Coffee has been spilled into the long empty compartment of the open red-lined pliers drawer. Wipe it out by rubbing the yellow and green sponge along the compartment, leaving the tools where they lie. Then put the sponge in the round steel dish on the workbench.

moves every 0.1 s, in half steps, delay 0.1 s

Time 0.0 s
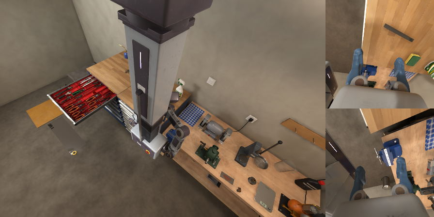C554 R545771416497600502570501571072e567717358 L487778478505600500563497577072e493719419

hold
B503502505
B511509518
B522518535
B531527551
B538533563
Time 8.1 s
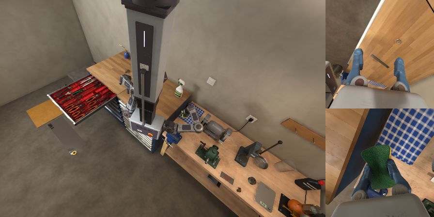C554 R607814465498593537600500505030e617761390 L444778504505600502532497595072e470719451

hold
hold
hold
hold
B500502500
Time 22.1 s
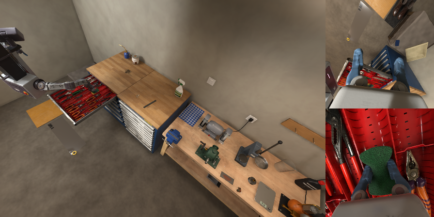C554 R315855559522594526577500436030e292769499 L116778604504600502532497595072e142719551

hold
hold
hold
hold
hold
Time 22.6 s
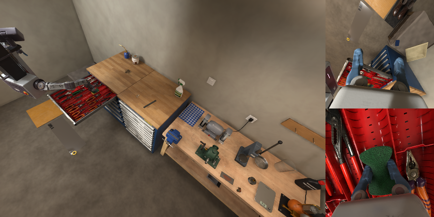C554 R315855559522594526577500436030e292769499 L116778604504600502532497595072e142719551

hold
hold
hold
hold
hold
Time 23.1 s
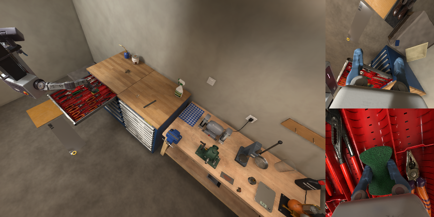C554 R315855559522594526577500436030e292769499 L116778604504600502532497595072e142719551

hold
R500500500
Re496480515
Re491458530
R500502502e485446547
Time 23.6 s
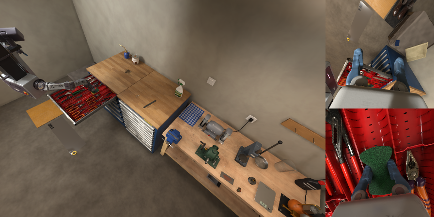C554 R315855559522594526577500436030e292769499 L116778604504600502532497595072e142719551

Re481442554
Re476444561
Re471448568
Re465454573
Re462462575
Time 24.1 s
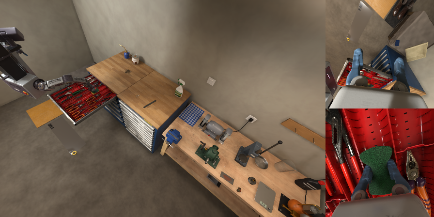C554 R315855559522594526577500436030e288757509 L116778604504600502532497595072e142718551

Re458470578
R500498500e458478576
R498478498e462470551
R497454496
R496418487
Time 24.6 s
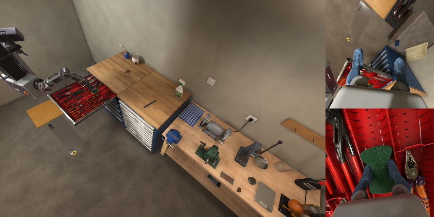C554 R315854559522594526577500436030e280750524 L116778604504600502532497595072e142719551

R497394472
R503386447502500498500
R512392425e456420432
R517402408504500497500e456430430
R522408399504500497500e453440439
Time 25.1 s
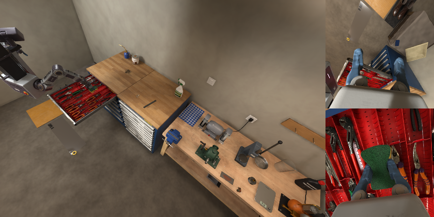C554 R316833550523593528577500437030e272735515 L116778604505600502532497595072e142719551

R524412397504500497500e450448454
R525414394504500497500e449458474
R525414394503500495500e452466490
R525414393505500495500e461474496
R525412393505500495500e471482499
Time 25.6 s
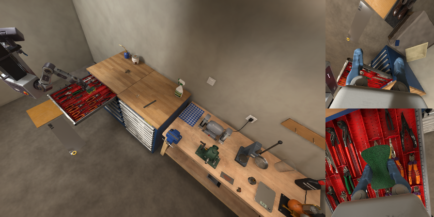C554 R320815529525592530577500436030e262724506 L116778604505600502532497595072e142719551

R527412392506500497500e485490496
R525414394504500497500e497498492
R526416398504500497500e508502485
R522426409504498497500e515506481
R518438422504498497500e519508481
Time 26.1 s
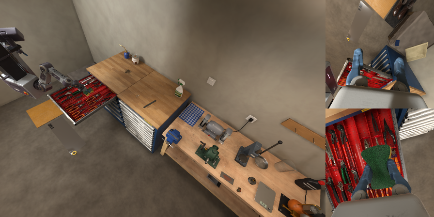C554 R326797508528590534577500436030e258722505 L116778604505600502532497595072e142719551

R512460447e516508485
hold
hold
hold
hold
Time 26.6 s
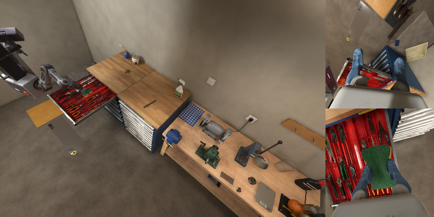C554 R327790500528589535578500437030e261723502 L116778604504600502532497595072e142719551

hold
B499497500
B498493500
B497489500
B497486500
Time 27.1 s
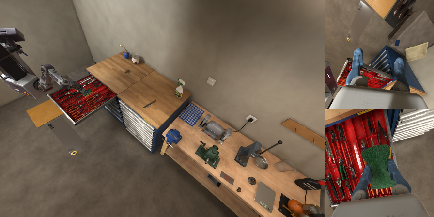C554 R329790498529589535577500437030e262723502 L117778603504600502532497595072e143719551

B496482500
B495478500
B493474500
B492470500
B492467500
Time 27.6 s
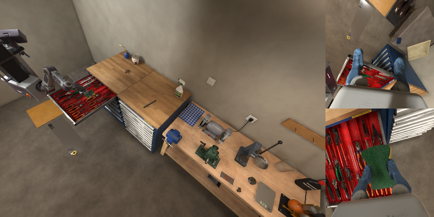C554 R338790492529589535577500437030e271723496 L127778597504600502532497595072e151719545

B491464500
R500500500 B490461500
B489457500
B489454500
B488451500
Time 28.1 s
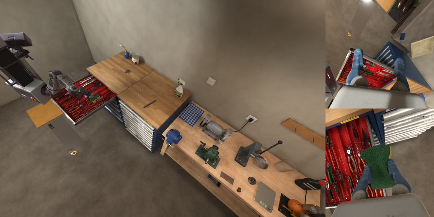C554 R355791481528589535578500437030e287723485 L144778586504600502532497595072e168719534

B487448500
B486445500
B486442500
B485440500
B485437500
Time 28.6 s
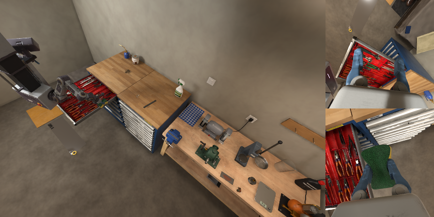C554 R379791465528589535578500437030e310723470 L168778570504600502532497595072e191719519

B484435500
B483433500
B483431500
B482429500
B482428500
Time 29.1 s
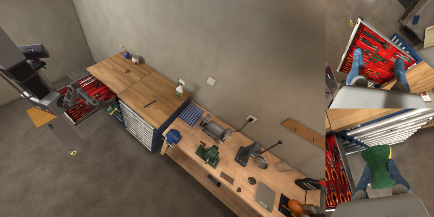C554 R409791446528589535578500437030e340723451 L197778551504600502532497595072e220719500

B482426500
B482425500
B481424500
B480423500
B480423500
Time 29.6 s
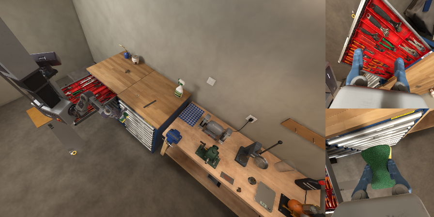C554 R442791424528589535578500437030e372723429 L231778529504600502532497595072e253719478

B481422500
B481422500
B481421500
B480422500
B480422500
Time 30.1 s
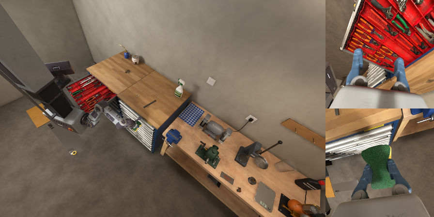C554 R477791401528589535578500437030e407723407 L265778506504600502532497595072e288719456

B481422500
B481423500
B481424500
B481425500
B482426500
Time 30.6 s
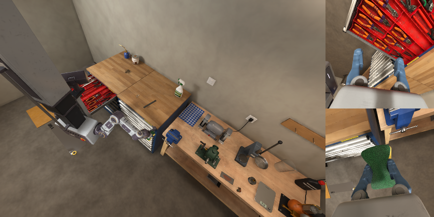C554 R511791379528589535578500437030e441723384 L299778484504600502532497595072e322719433

B482427500
B482429500
B483431500
B484433500
B484434500
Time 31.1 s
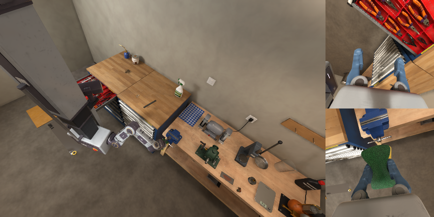C554 R543791358528589535578500437030e473723363 L331778463504600502532497595072e354719412

B484437500
B484439500
B485442500
B486444500
B487447500
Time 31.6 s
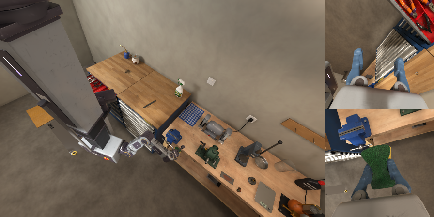C554 R570790340528589535578500437030e501723345 L359778445504600502532497595072e382719394

B488450500
B489453500
B489457500
B490460500
B491463500
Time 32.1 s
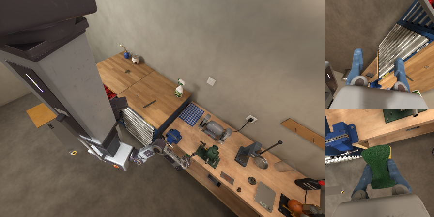C554 R591790326528589535578500437030e523723330 L380778431504600502532497595072e404719379

B492466500
B492470500
B493474500
B494477500
B496481500
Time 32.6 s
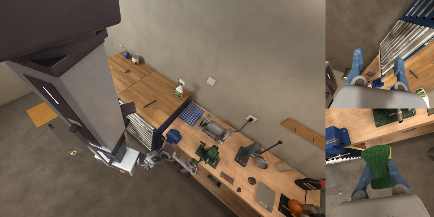C554 R605790317528589535578500437030e538723321 L393778422504600502532497595072e418719370

B497485500
B497489500
B498492500
hold
hold
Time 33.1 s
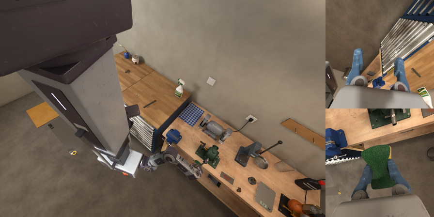C554 R610790314528589535578500437030e544723317 L399778419504600502532497595072e425719366

hold
hold
hold
hold
B499497501
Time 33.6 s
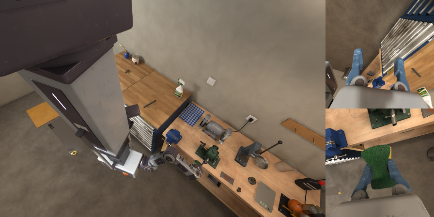C554 R610791314528589535578500437030e544723317 L399778419504600502532497595072e425719366

B498493502
B497487503
B497482504
B496478506
B495474507
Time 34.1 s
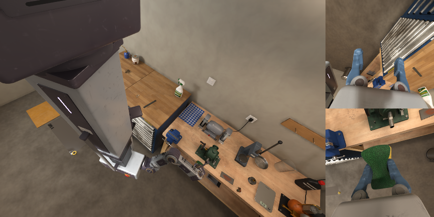C554 R615791312528589535578500438030e548723315 L403778415504600502532497595072e428719363

B493469508
B492464509
B492460511
B491456512
B490452513
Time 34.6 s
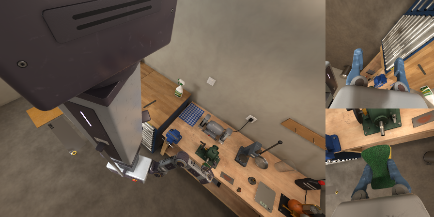C554 R631791309527589536580500440030e563723309 L415778404504600502528497596072e442719354

B490448513
B489445514
B488441515
B488438516
B488435517
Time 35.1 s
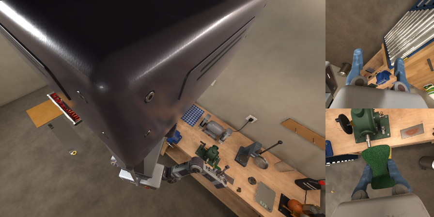C554 R656791303525589538583500444030e587723301 L436778388504600502523497597072e464719339

B487433518
B486431519
B486429519
B485426519
B485425519
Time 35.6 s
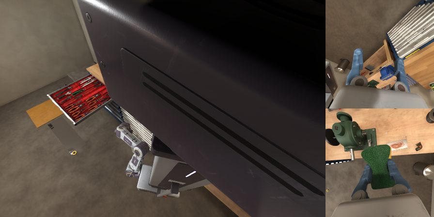C554 R688791299523589539587500450030e619723292 L463778369504600503517497598072e493719322

B485424520
B485423520
B485422520
B485421520
B485422521
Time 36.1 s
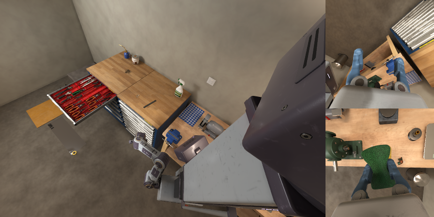C554 R725791296520589541590500456030e656723284 L495778350504600503510497599072e528719305

B485422521
B485423520
B485424520
B485425520
B485426519
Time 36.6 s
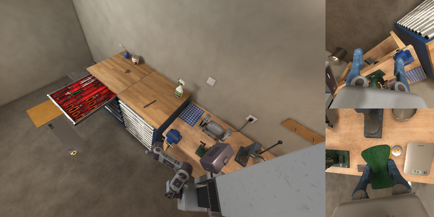C554 R761790296517589542593500463030e693723279 L528778333504600503503497600072e565719291

B486428518
B487430518
B487433518
B487435517
B487438516
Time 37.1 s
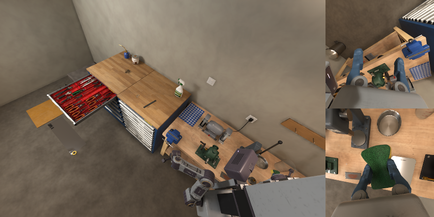C554 R794790298514589543595500469030e728723277 L559778319503600504496497600072e599719280

B488441515
B489445515
B490449514
B491452513
B491456511
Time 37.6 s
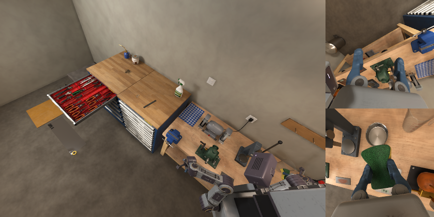C554 R820790301512589544597500474030e756723276 L584778310503600504491497600072e627719273

B492460510
B492464509
B493469508
B494473507
B496478506
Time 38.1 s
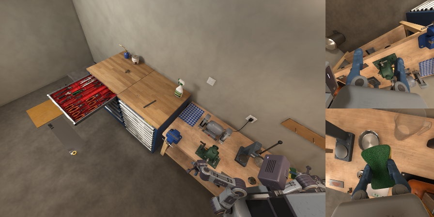C554 R838790304510589544597500477030e775723277 L602778305503600504487497599072e647719269

B497483505
B498488503
B498492502
hold
hold
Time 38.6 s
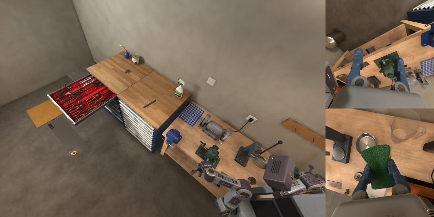C554 R844790305509589544598500479030e783723278 L608778303503600504486497599072e655719268

hold
hold
hold
R492518515
R483536533498498500500
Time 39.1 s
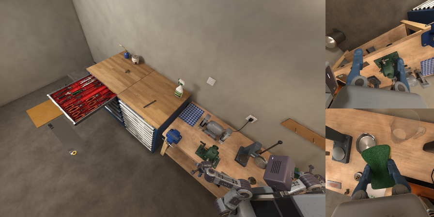C554 R844791305510589544598500479030e783723278 L608778303503600504486497599072e655719267

R473560555494498501500
R465574569494496501500
R462584575494498501500
R460588578494498501500
R460590578494498501500
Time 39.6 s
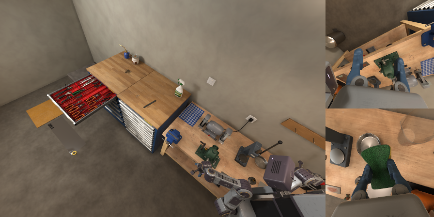C554 R838804317508591541598500481030e782726287 L608778303503600504486497599072e655719267

R460592578494496501500e493546566
R461596573494496501500
R465598571
R466602566496498501500
R470602562496498501500e514552538
